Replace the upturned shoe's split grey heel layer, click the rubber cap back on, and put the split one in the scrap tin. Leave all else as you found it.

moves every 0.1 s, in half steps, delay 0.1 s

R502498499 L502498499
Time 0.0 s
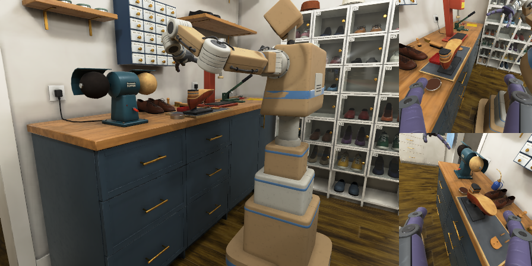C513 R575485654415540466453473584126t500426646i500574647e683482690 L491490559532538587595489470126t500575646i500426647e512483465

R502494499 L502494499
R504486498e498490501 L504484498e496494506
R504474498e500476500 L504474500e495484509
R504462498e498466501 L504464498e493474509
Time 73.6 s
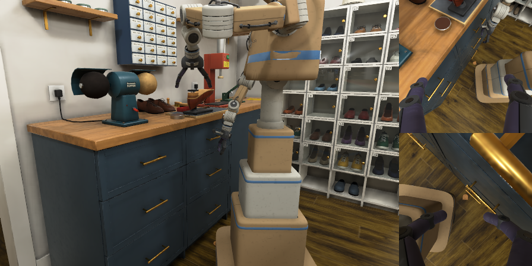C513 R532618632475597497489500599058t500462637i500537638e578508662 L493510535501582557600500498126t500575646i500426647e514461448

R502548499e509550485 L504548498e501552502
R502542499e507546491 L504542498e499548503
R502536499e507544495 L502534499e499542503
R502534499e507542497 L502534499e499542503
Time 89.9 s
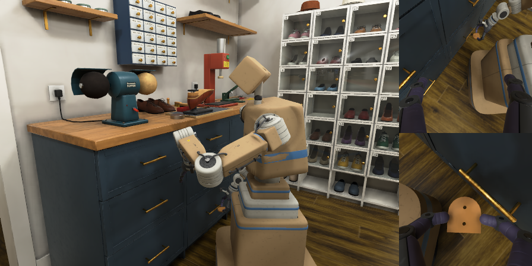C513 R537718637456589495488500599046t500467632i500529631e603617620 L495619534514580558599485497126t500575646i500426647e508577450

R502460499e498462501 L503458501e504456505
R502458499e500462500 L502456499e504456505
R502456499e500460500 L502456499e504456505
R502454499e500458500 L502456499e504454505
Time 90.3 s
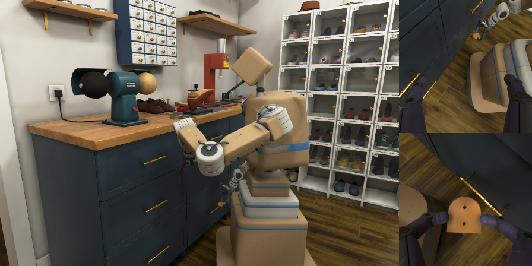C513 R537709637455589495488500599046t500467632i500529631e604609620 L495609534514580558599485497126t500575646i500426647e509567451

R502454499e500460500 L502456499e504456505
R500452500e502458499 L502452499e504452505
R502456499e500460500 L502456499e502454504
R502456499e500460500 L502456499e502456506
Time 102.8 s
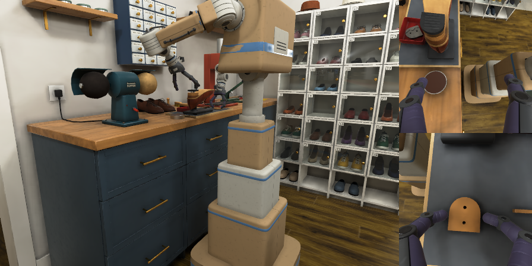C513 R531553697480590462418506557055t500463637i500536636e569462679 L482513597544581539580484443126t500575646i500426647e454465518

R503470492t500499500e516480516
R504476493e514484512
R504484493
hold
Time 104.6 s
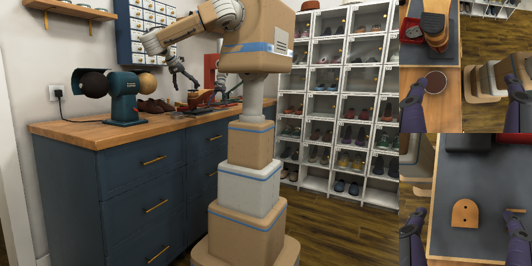C513 R531547697481590462418507557126t500425646i500573647e573458683 L482513597544581539580484443126t500575646i500426647e454465518

R501468491t500513500i500488500e518478512 L505494521502500501500t500488500i500512500e500486522
R493448478t500512500i500488500 L508492534502500504500e500476529
R483432464t500510500i500489500 L510490543504500505500t500491499i500510499e501472534
R471426447499500502500t500507500i500489500e526464515 L512490544504500505500t500493499i500510499e503472538
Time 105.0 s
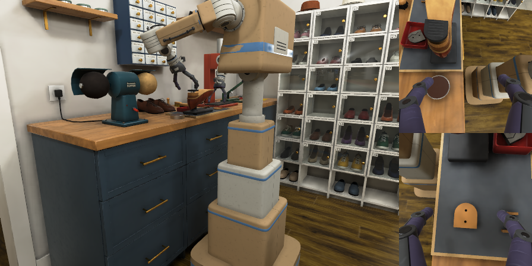C513 R529537694480590462418506557105t500439646i500560647e580452687 L483512604543581540581486442107t500562646i500438647e454461524

R461426433497500505500t500505500i500489500e518468509 L512490544504500505500t500494500i500511500e504472541
R455428427494500506500t500505500i500489500e507472504 L509490544504500505500t500494500i500511500e509470540
R454432426493500507500t500506500i500489500e496474502 L509490544504500505500t500494500i500512500e513478542
R450436421492500509500t500507500i500489500 L510490546506500506500t500493500i500510500e515486542
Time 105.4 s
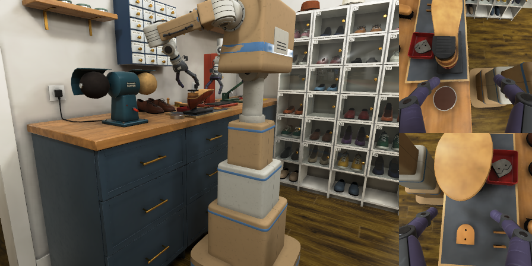C513 R520524682477589460418505557088t500445646i500549647e584446689 L485510614541581541581489442089t500555646i500450647e455457530

R451442419492502509500t500508500i500489500 L512492544506500506500t500492500i500505500e517488540
R446448416491502511500t500508500i500488500 L512492544504500505500t500492500i500504500
R448456417489500512500t500508500i500488500 L510490543504498505500t500492500i500502500
R451464422489500512500t500508500i500488500 L509490544504498505500t500497500i500513499
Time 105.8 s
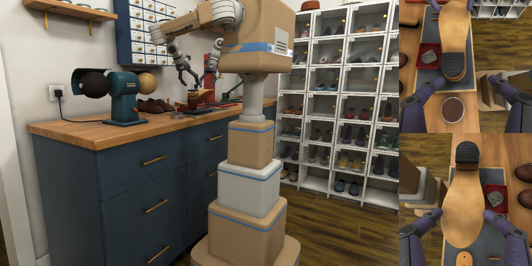C513 R509512665471585456419502558065t500454646i500536647e583444688 L487509624538582544581494441072t500546646i500457647e458453539

R456474429489502512500t500508500i500488500 L510490546504500505500t500501500i500501500
R471494454492502509500t500511500i500494500 L512492544504500505500t500496500i500505500
R488512478t500512500i500494500 L511496541504500505500t500498500i500495500
R498510489498500503500t500512500 L509502530
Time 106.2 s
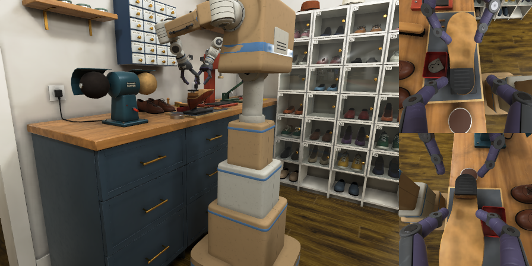C513 R500509653465580451419500559043t500465646i500525647e580447687 L489508635535582545581498441064t500543646i500463647e464451548

R502502494t500503499i500494498 L505508518503500502500
R501498496t500511497i500482494 L504506505
Rt500504499i500496499
Rt500511498i500489497
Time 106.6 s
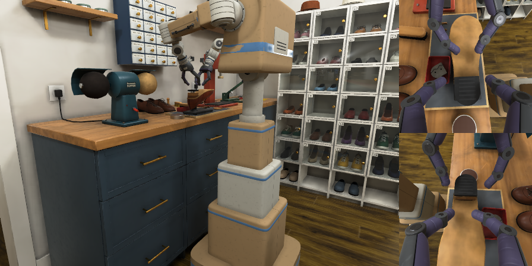C513 R500510652464579450419500559021t500476645i500514644e580449687 L490509639534582547581500441066t500542646i500459646e467450552

Rt500499501i500510503
hold
hold
hold
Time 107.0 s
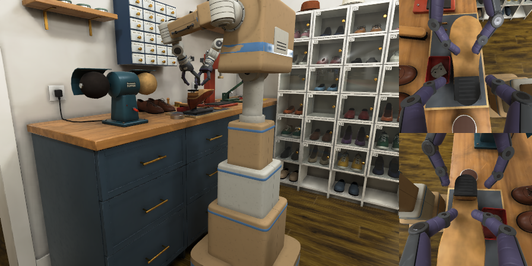C513 R500510652464579450419500559024t500478645i500519646e580449687 L490509639534582547581500441066t500542646i500459646e467450552

hold
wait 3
R502496494 L500498493
hold
hold
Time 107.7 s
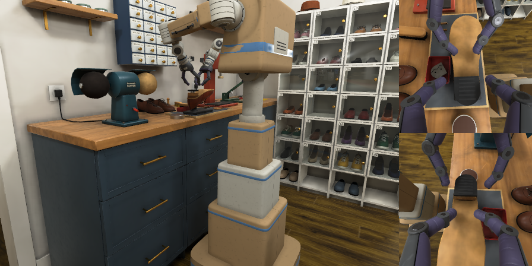C513 R500510652464579450419500559028t500477646i500522647e580449687 L490509639534582547581500441066t500542646i500459646e467450552

hold
R502508497 L501506496
R503522499 L502516494
R501536498 L503526495499498502500
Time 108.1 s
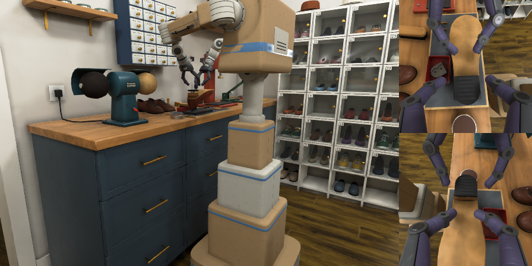C513 R500511652464579450419500559028t500477646i500522647e580449687 L490510639534582547581500441066t500542646i500459646e467451552

R501542498 L503532495
R501534498 L503530495
R502522497 L501520496
L501508496
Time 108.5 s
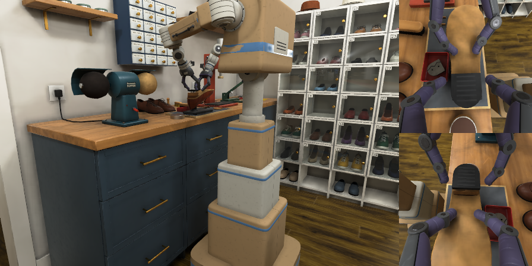C513 R500520652464579450419500558028t500477646i500522647e579453686 L490517638533582546581500442066t500542646i500459646e468455552

Rt500500501
R502506497
Rt500501500i500496499
Rt500505499i500491498
Rt500504499i500492498
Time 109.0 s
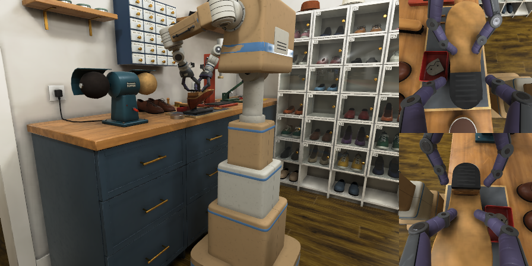C513 R500520652464578450419500558027t500478646i500522646e579454686 L490518638533582547581500442066t500542646i500459646e468455552

Rt500503499i500496499 Lt500495500i500505500
R503504499t500498501i500506502
Ri500507502 Lt500495500i500505500
Lt500495500i500505500
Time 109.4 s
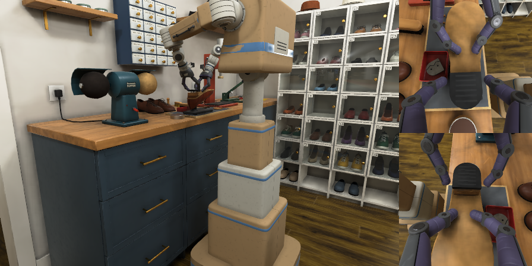C513 R500520652464578449419500558020t500479645i500516645e579454686 L490518638533582547581500442060t500538646i500462646e468455552

Rt500498501i500505501 Lt500495500i500505500
Lt500495500i500505500
Rt500498501i500504501 Lt500501500i500505500
Ri500504501 Lt500494499i500508499
